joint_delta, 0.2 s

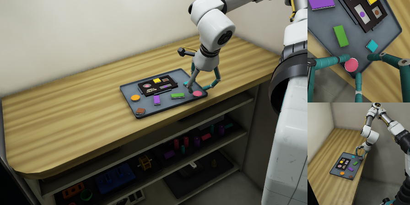R joints -25 106 35 142 -101 89 -14, 361 -344 42, 30 -30 -91, -30 -93 21, 45, tips 0 -29 200, 25 14 200, -25 14 200. Torso joints 331. Base. Camera 80 389 577, 43 -66 -61, -87 -49 -8

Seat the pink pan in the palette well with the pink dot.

R484503492503482487511501t500500500i500500500m500500500 B500500500
